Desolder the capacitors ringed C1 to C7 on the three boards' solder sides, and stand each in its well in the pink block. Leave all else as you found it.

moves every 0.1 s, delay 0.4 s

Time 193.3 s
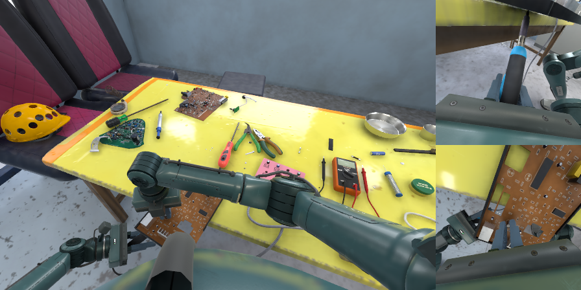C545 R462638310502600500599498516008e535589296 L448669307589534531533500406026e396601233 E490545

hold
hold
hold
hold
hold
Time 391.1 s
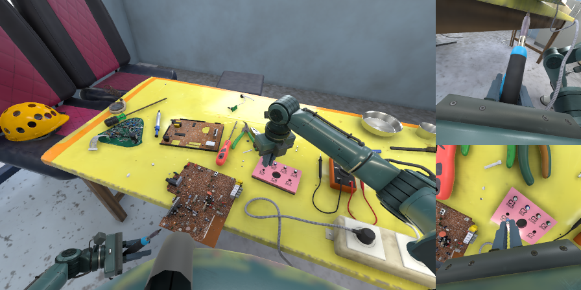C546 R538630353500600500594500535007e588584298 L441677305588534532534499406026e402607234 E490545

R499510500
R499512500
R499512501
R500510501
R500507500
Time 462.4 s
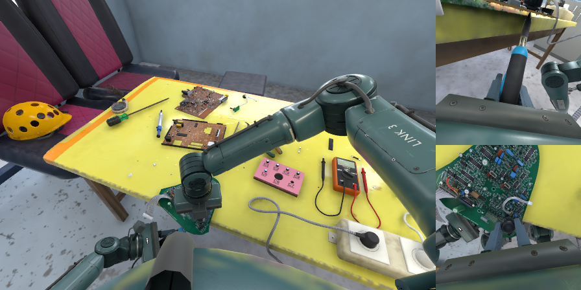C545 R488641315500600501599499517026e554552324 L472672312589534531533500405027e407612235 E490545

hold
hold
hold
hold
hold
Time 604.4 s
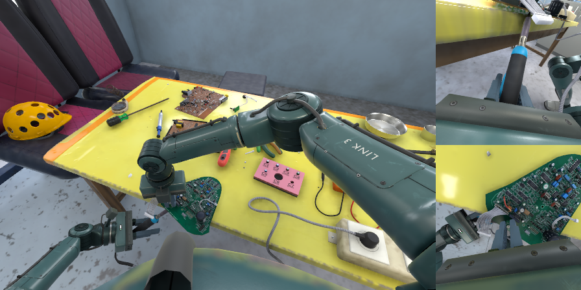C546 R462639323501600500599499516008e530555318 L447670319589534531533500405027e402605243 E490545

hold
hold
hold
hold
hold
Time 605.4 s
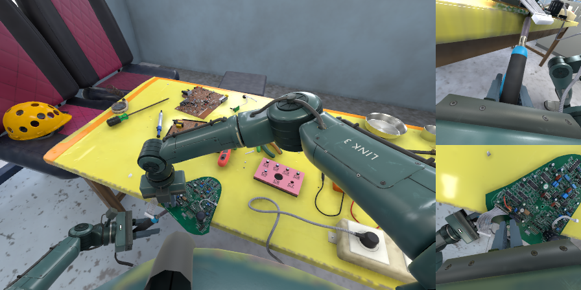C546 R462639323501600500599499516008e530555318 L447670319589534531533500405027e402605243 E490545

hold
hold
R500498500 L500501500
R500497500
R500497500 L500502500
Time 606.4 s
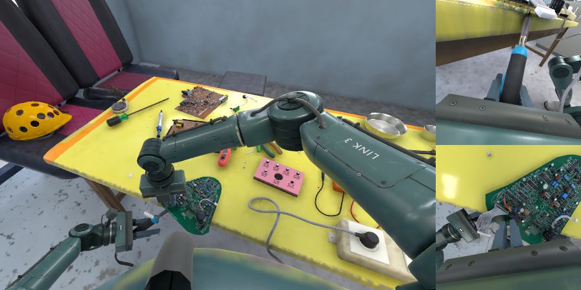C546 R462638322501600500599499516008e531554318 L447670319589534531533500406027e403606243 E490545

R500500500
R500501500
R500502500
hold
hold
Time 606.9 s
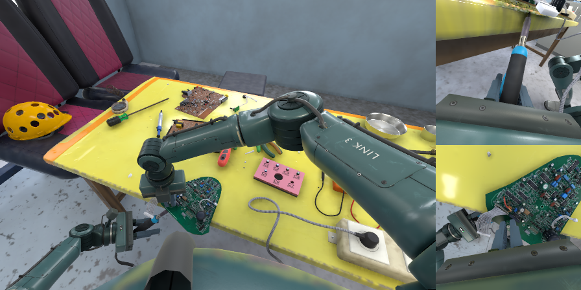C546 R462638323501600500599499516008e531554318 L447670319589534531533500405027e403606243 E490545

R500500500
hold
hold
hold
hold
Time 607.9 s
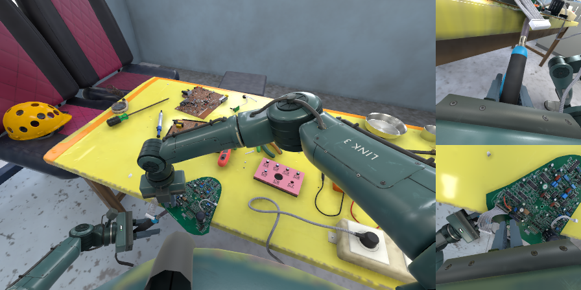C546 R462639323502600500599498516008e530555318 L447670319589534531533500405027e403606243 E490545

hold
L500499499
hold
L500500500
hold
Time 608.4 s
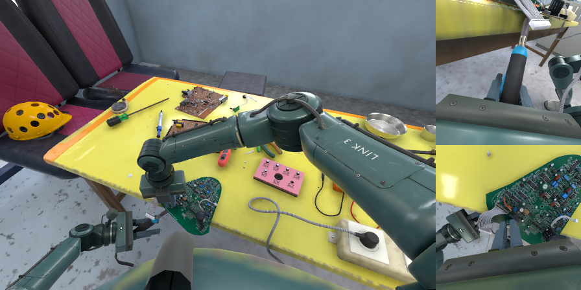C546 R462639323502600500599498516008e530555318 L447670319589534531533500405027e403606243 E490545

hold
hold
hold
hold
hold
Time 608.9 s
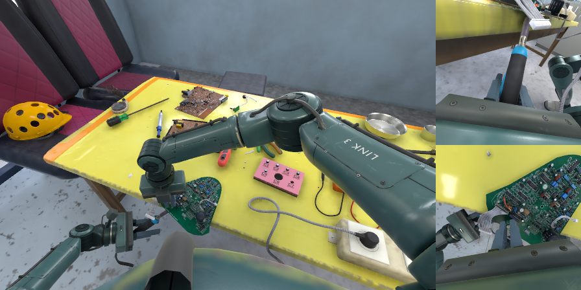C546 R462639323502600500599498516008e530555318 L447670319589534531533500405027e403606243 E490545

hold
hold
L499499500
hold
L500500500
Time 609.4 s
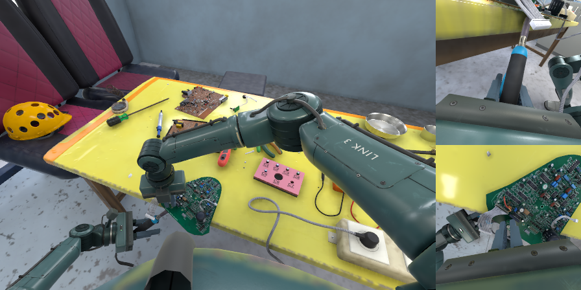C546 R462639323502600500599498516008e530555318 L447670319589534531533500405027e403606243 E490545

hold
hold
hold
hold
hold
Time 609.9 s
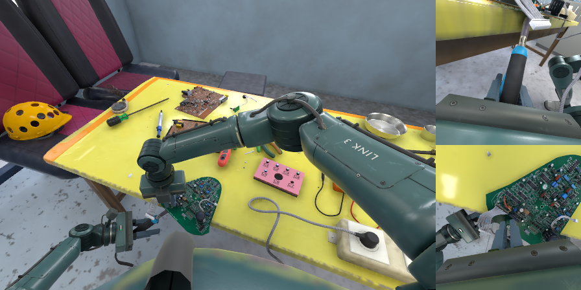C546 R462639323502600500599498516008e530555318 L447670319589534531533500405027e403606243 E490545

hold
hold
L499499500
hold
hold
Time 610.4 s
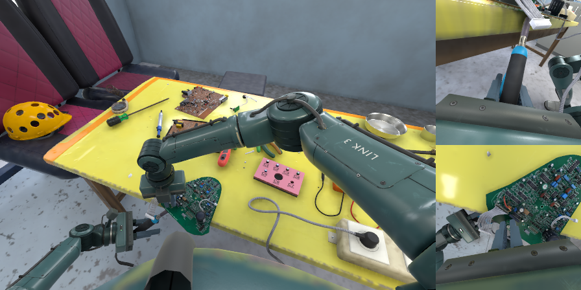C546 R462639323502600500599498516008e530555318 L447670319589534531533500405027e403606243 E490545

hold
hold
hold
hold
hold
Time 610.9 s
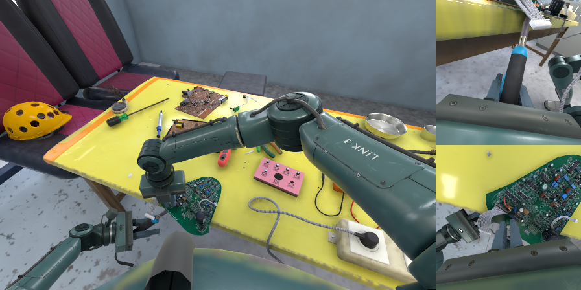C546 R462639323502600500599498516008e530555318 L447670319589535531533500405027e403605243 E490545

hold
hold
hold
hold
hold
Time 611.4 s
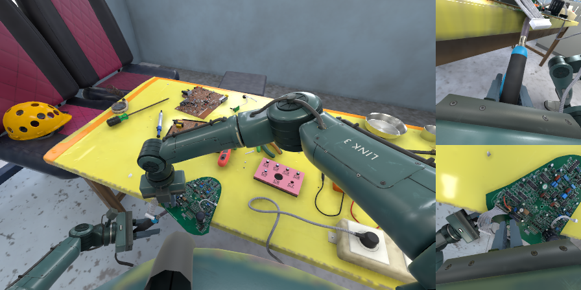C546 R462639323502600500599498516008e530555318 L447670319589535531533500405027e403606243 E490545

hold
hold
hold
hold
hold
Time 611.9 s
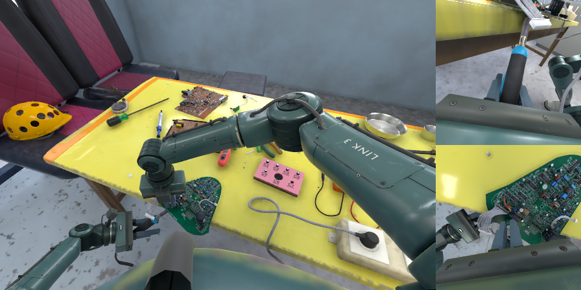C546 R462639323502600500599498516008e530555318 L447670319589535531533500405027e403606243 E490545

hold
hold
hold
hold
hold
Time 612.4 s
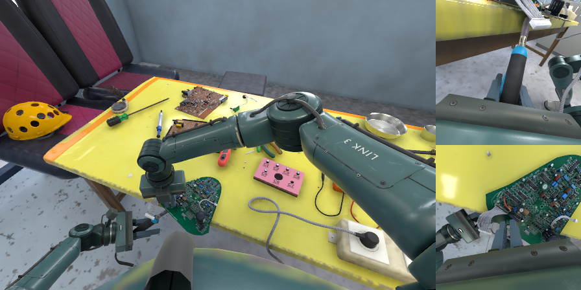C546 R462639323502600500599498516008e530555318 L447670319589535531533500405027e403606243 E490545

hold
hold
hold
hold
hold
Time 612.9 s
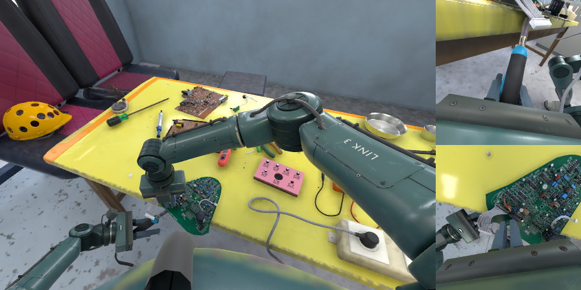C546 R462639323502600500599498516008e530555318 L447670319589535531533500405027e403606243 E490545

hold
hold
hold
hold
hold
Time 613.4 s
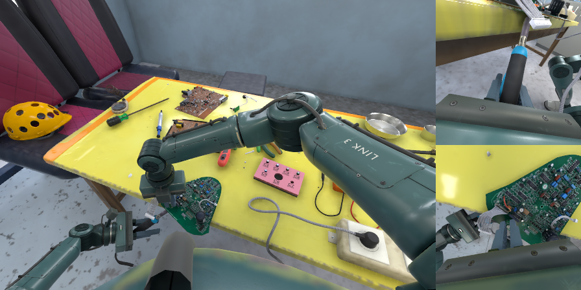C546 R462639323502600500599498516008e530555318 L447670319589535531533500405027e403606243 E490545

hold
hold
hold
hold
hold
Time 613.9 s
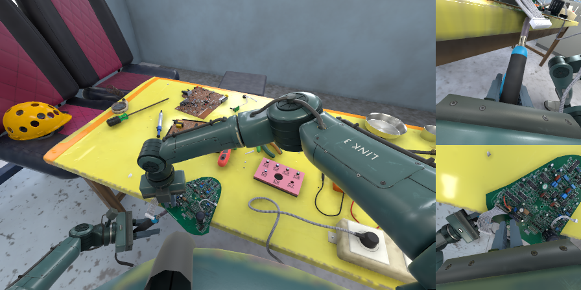C546 R462639323502600500599498516008e530555318 L447670319589535531533500405027e403606243 E490545

hold
hold
hold
hold
hold
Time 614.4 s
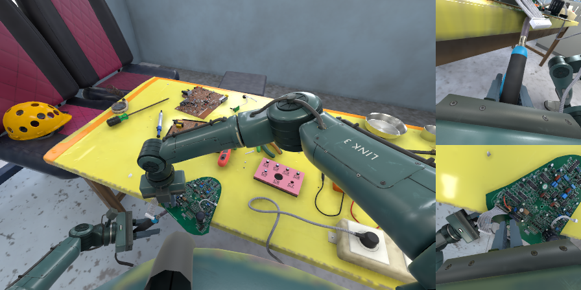C546 R462639323502600500599498516008e530555318 L447670319589535531533500405027e403606243 E490545

hold
hold
hold
hold
hold
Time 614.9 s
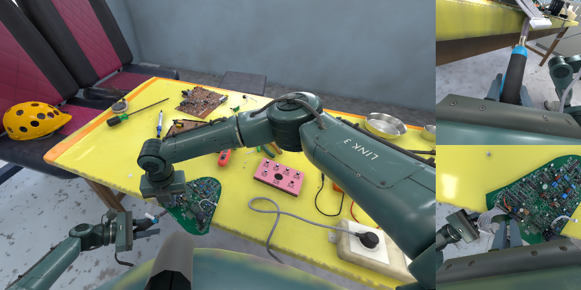C546 R462639323502600500599498516008e530555318 L447670319589535531533500405027e403606243 E490545

hold
hold
hold
hold
hold
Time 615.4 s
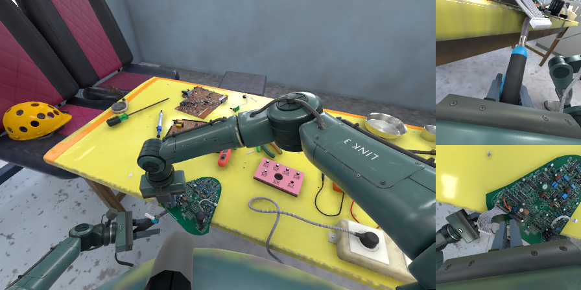C546 R462639323502600500599498516008e530555318 L447670319589535531533500405027e403606243 E490545

hold
L500499500
hold
hold
hold
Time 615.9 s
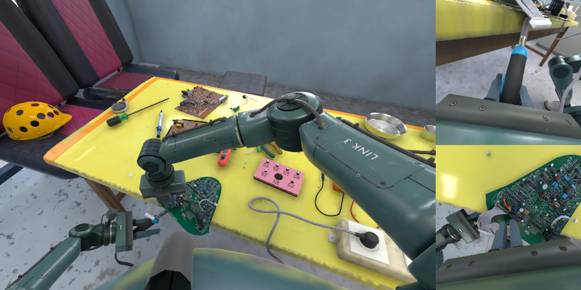C546 R462639323502600500599498516008e530555318 L447670319589535531533500405027e403606243 E490545

hold
hold
hold
hold
hold
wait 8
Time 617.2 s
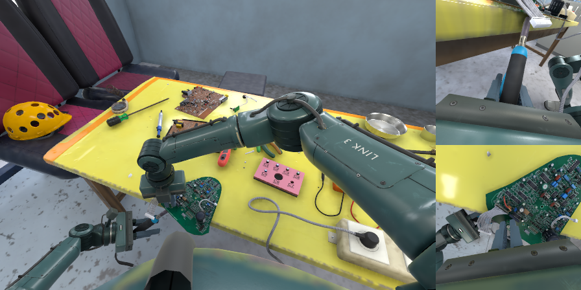C546 R462639323502600500599498516008e530555318 L447670319589534531533500405027e402606243 E490545

hold
hold
hold
hold
hold
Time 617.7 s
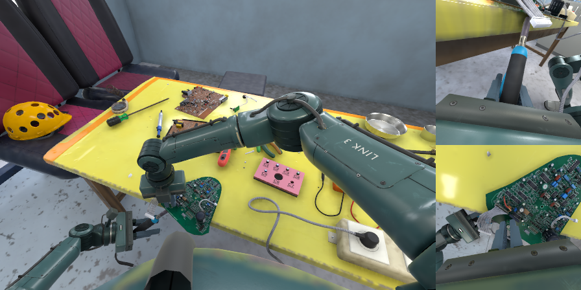C546 R462639323502600500599498516008e530555318 L447670319589534531533500405027e402606243 E490545

hold
hold
hold
hold
hold
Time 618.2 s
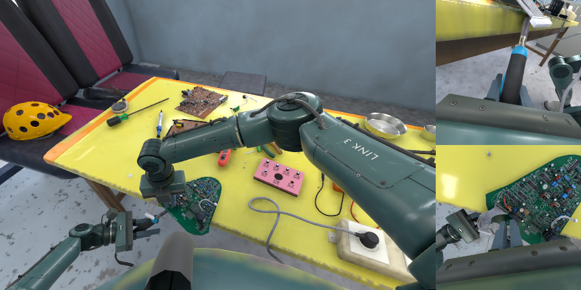C546 R462639323502600500599498516008e530555318 L447670319589534531533500405027e402606243 E490545

hold
hold
hold
hold
hold
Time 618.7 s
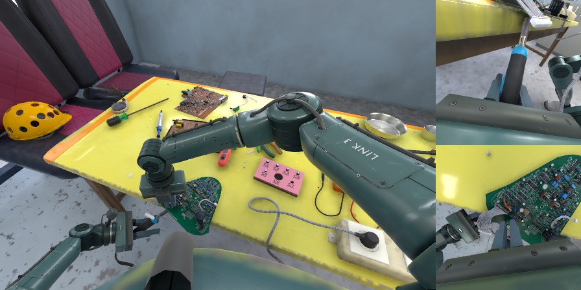C546 R462639323502600500599498516008e530555318 L447670319589534531533500405027e402606243 E490545

hold
hold
hold
hold
hold
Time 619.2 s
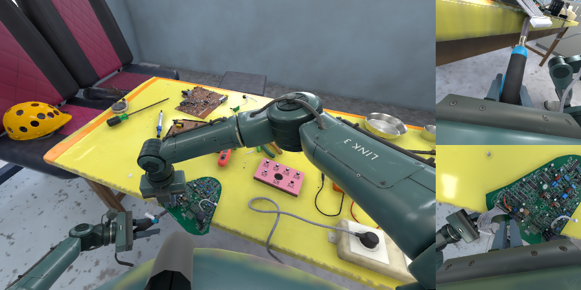C546 R462639323502600500599498516008e530555318 L447670319589534531533500405027e402606243 E490545

hold
hold
hold
hold
hold
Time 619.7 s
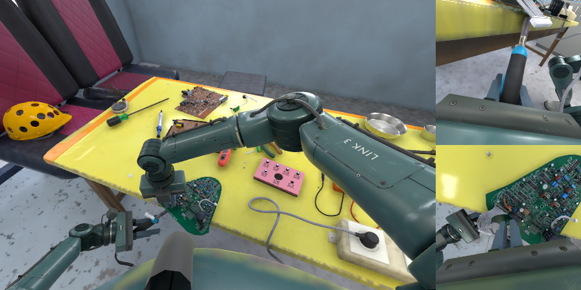C546 R462639323502600500599498516008e530555318 L447670319589534531533500405027e402606243 E490545

hold
hold
hold
hold
hold
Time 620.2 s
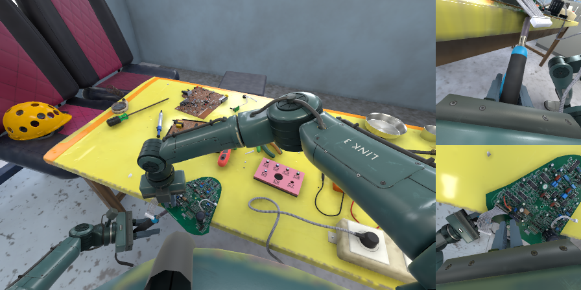C546 R462639323502600500599498516008e530555318 L447670319589534531533500405027e402606243 E490545

hold
hold
hold
hold
hold
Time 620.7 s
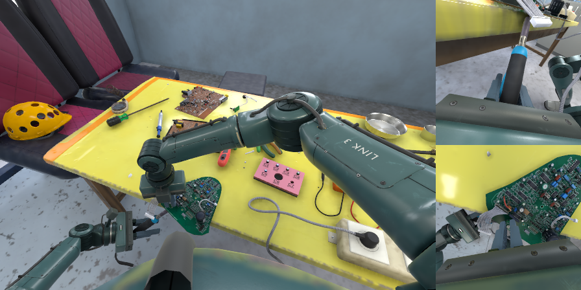C546 R462639323502600500599498516008e530555318 L447670319589534531533500405027e402606243 E490545

hold
hold
hold
hold
hold
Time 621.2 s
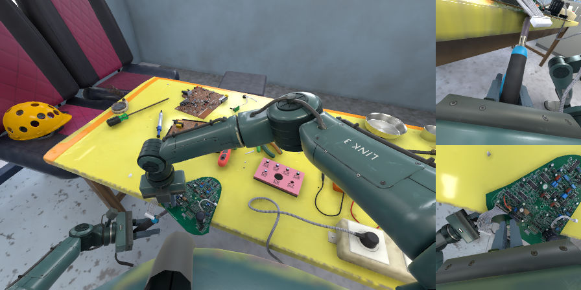C546 R462639323502600500599498516008e530555318 L447670319589534531533500405027e402606243 E490545

hold
hold
hold
hold
hold
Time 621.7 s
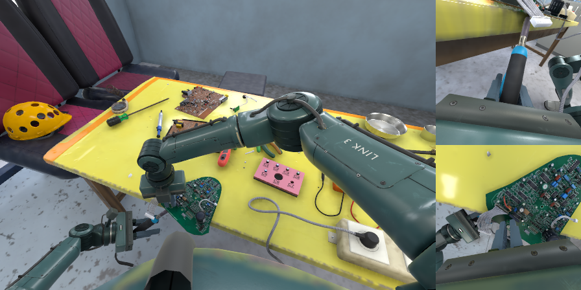C546 R462639323502600500599498516008e530555318 L447670319589534531533500405027e402606243 E490545

hold
hold
hold
hold
hold
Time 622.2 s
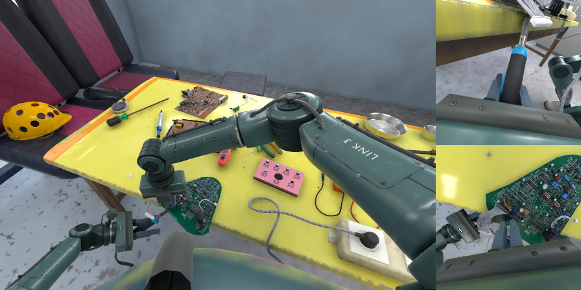C546 R462639323502600500599498516008e530555318 L447670319589534531533500405027e402606243 E490545

hold
hold
hold
hold
hold
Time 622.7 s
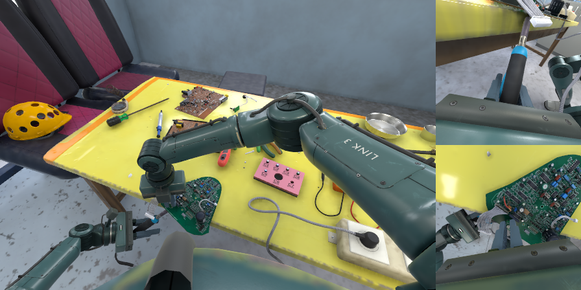C546 R462639323502600500599498516008e530555318 L447670319589534531533500405027e402606243 E490545

hold
hold
hold
hold
hold
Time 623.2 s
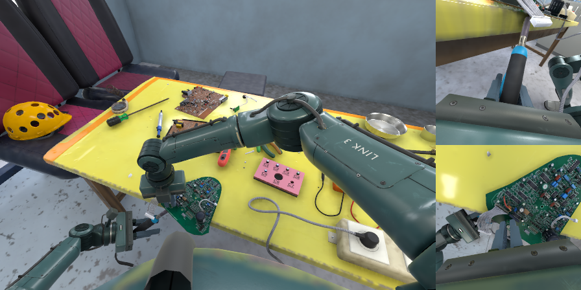C546 R462639323502600500599498516008e530555318 L447670319589534531533500405027e402606243 E490545

hold
hold
hold
hold
hold
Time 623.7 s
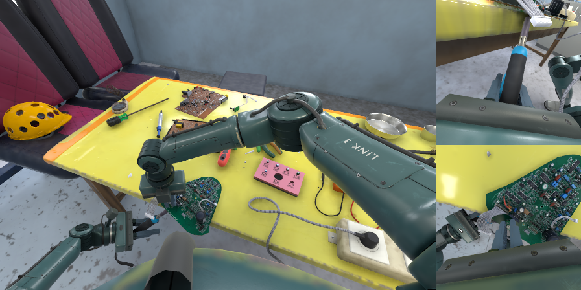C546 R462639323502600500599498516008e530555318 L447670319589534531533500405027e402606243 E490545

hold
hold
hold
hold
hold
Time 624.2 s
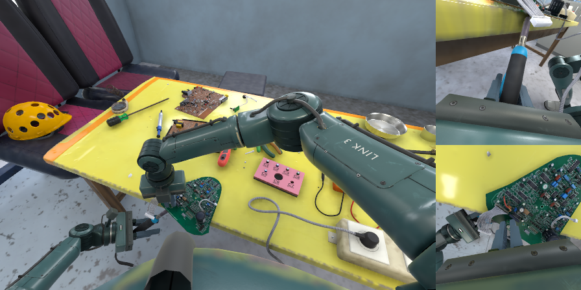C546 R462639323502600500599498516008e530555318 L447670319589534531533500405027e402606243 E490545

hold
hold
hold
hold
hold
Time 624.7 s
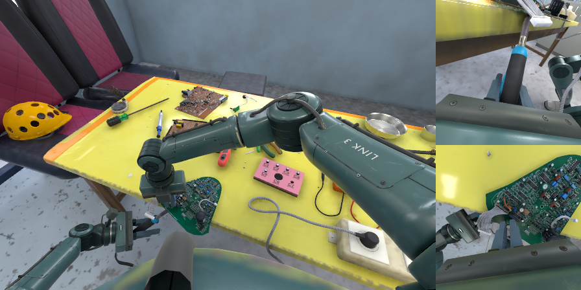C546 R462639323502600500599498516008e530555318 L447670319589534531533500405027e402606243 E490545

hold
hold
hold
hold
hold
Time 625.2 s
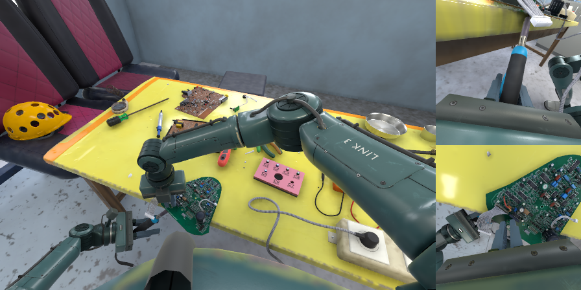C546 R462639323502600500599498516008e530555318 L447670319589534531533500405027e402606243 E490545

hold
hold
hold
hold
hold
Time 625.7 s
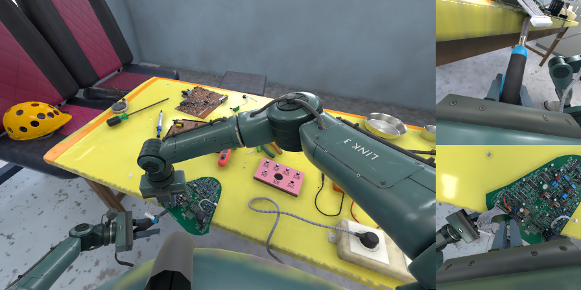C546 R462639323502600500599498516008e530555318 L447670319589534531533500405027e402606243 E490545

hold
hold
hold
hold
hold
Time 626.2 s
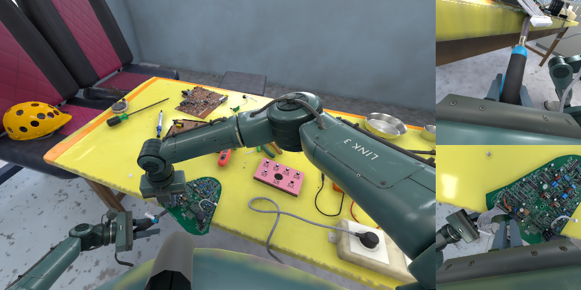C546 R462639323502600500599498516008e530555318 L447670319589534531533500405027e402606243 E490545

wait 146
R500499500 L499500499
R500495500 L497502497
R501490500 L494505494
R504483501 L491509487
R510479502 L489513480
R523482504500499500500 L490513475501501500500
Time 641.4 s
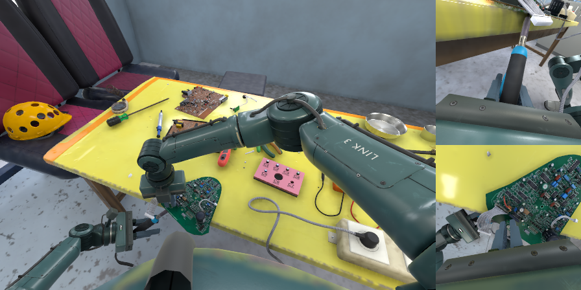C546 R462639323502600500599498516008e530555318 L447670319589534531533500405027e402606243 E490545

R536489507500498500500 L492511474
R546495510500497500500e542487507 L494508479
R552498511500497499500 L496505485e497500491
R554499511500497499500
R555499512500497500500
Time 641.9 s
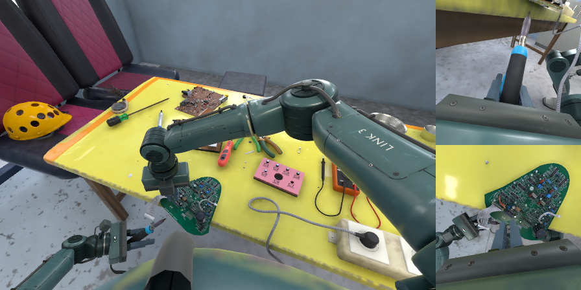C546 R467631324501600500599499517008e537549320 L443675311589534531532500405027e402606239 E490545

R555500512500497500500
R554500511500497500500 L500500499
R554500511500497499500
R555499512500497499500e544493484
R554499512500498499500e541492482
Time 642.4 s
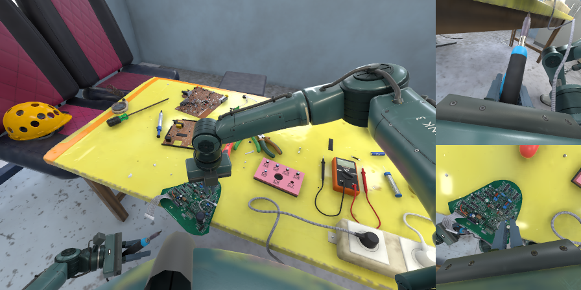C546 R498629330501600500597499522008e568544321 L441678305589534531532500405027e401607235 E490545

R555499512500498500500e540494479
R554500511500497500500e537496477
R553499512500497499500
R552499511500497499500
R549499510
